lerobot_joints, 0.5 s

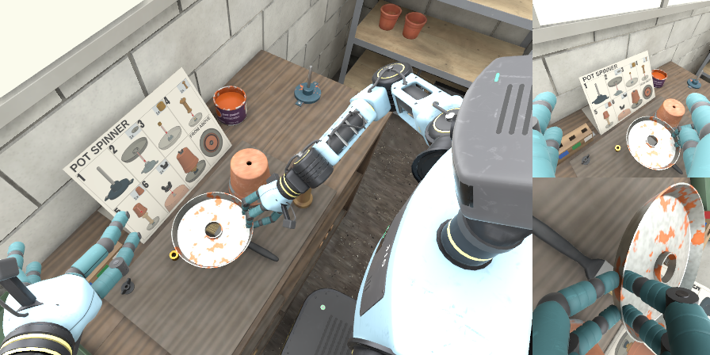R joints 52 55 -82 134 30 -55 44, 411 -51 150, 49 45 -75, 55 51 67, 0, tips 19 -8 129, 19 5 130, -19 6 131, -19 -7 130. L joints 47 46 6 115 -91 91 -90, 488 229 516, 59 -68 -43, -72 -69 9, 112, tips 19 66 131, 19 -66 131, -19 -66 131, -19 66 131. Torso joints 800. Base. Camera 198 257 935, 25 -47 -85, -89 -46 -1
{"right_j1.pos": 51.7, "right_j2.pos": 54.8, "right_j3.pos": -81.8, "right_j4.pos": 133.9, "right_j5.pos": 30.4, "right_j6.pos": -55.3, "right_j7.pos": 44.5, "right_grip.pos": 0, "right_thumb_x.pos": 18.6, "right_thumb_y.pos": -8.0, "right_thumb_z.pos": 128.5, "right_index_x.pos": 18.6, "right_index_y.pos": 4.9, "right_index_z.pos": 130.2, "right_middle_x.pos": -18.6, "right_middle_y.pos": 6.2, "right_middle_z.pos": 130.7, "right_ring_x.pos": -18.6, "right_ring_y.pos": -7.3, "right_ring_z.pos": 129.8, "left_j1.pos": 46.9, "left_j2.pos": 46.0, "left_j3.pos": 5.6, "left_j4.pos": 115.4, "left_j5.pos": -90.8, "left_j6.pos": 90.5, "left_j7.pos": -90.3, "left_grip.pos": 100, "left_thumb_x.pos": 18.6, "left_thumb_y.pos": 66.1, "left_thumb_z.pos": 131.0, "left_index_x.pos": 18.6, "left_index_y.pos": -66.2, "left_index_z.pos": 131.0, "left_middle_x.pos": -18.6, "left_middle_y.pos": -66.2, "left_middle_z.pos": 131.0, "left_ring_x.pos": -18.6, "left_ring_y.pos": 66.2, "left_ring_z.pos": 131.0, "t1.pos": 800.2, "forward.pos": 0.0, "left.pos": 0.0, "turn_left.pos": 0.0}

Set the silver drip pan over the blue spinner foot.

{"right_j1.pos": 56.3, "right_j2.pos": 73.5, "right_j3.pos": -75.0, "right_j4.pos": 137.6, "right_j5.pos": 39.0, "right_j6.pos": -55.4, "right_j7.pos": 51.6, "right_grip.pos": 0, "right_thumb_x.pos": 18.6, "right_thumb_y.pos": 9.0, "right_thumb_z.pos": 119.5, "right_index_x.pos": 18.6, "right_index_y.pos": -25.1, "right_index_z.pos": 107.2, "right_middle_x.pos": -18.6, "right_middle_y.pos": -25.8, "right_middle_z.pos": 106.7, "right_ring_x.pos": -18.6, "right_ring_y.pos": 22.7, "right_ring_z.pos": 108.8, "left_j1.pos": 46.8, "left_j2.pos": 46.0, "left_j3.pos": 5.6, "left_j4.pos": 115.6, "left_j5.pos": -90.8, "left_j6.pos": 90.5, "left_j7.pos": -90.3, "left_grip.pos": 100, "left_thumb_x.pos": 18.6, "left_thumb_y.pos": 66.1, "left_thumb_z.pos": 131.0, "left_index_x.pos": 18.6, "left_index_y.pos": -66.2, "left_index_z.pos": 131.0, "left_middle_x.pos": -18.6, "left_middle_y.pos": -66.2, "left_middle_z.pos": 131.0, "left_ring_x.pos": -18.6, "left_ring_y.pos": 66.2, "left_ring_z.pos": 131.0, "t1.pos": 800.8, "forward.pos": -0.2, "left.pos": 0.1, "turn_left.pos": 0.0}
